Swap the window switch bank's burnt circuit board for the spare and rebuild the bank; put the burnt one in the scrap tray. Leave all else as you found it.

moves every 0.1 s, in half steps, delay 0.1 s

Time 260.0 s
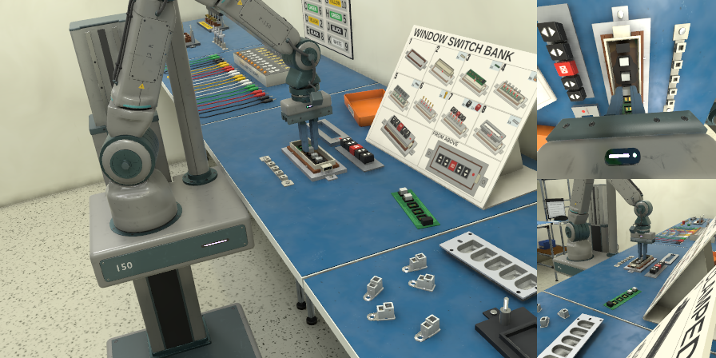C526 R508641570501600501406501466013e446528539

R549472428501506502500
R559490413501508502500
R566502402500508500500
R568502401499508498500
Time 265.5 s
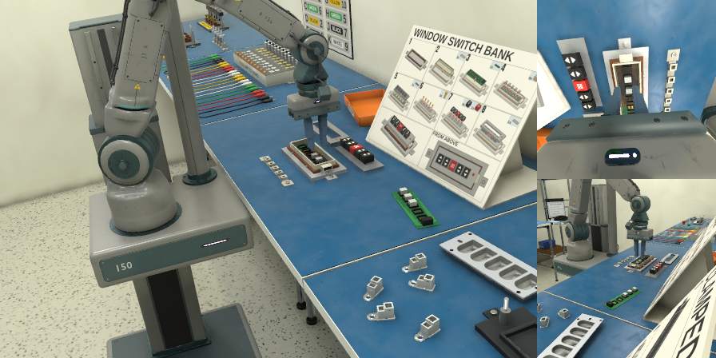C526 R512637562501600501406501467020e445527536

R494530508
R498520501
R499514498
hold
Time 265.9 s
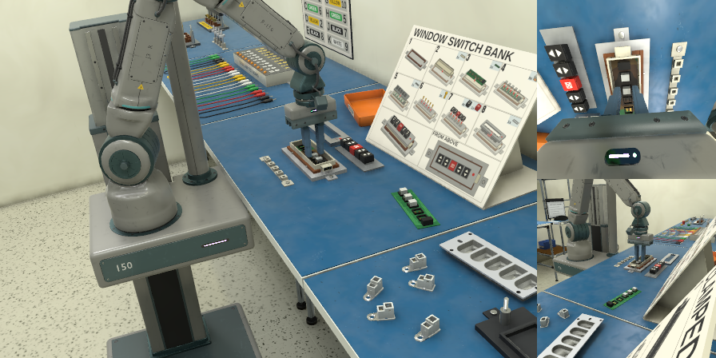C526 R510643564501600500406501467020e447528537

hold
hold
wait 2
R500500500500500500487
hold
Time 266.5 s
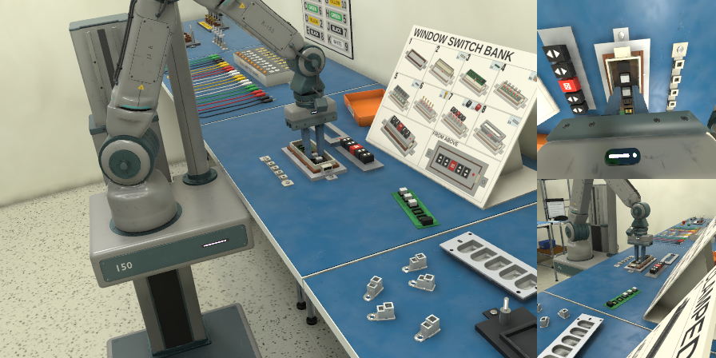C526 R510643563501600501406501467020e447529537

hold
hold
R500492500
R500480500
R507466489
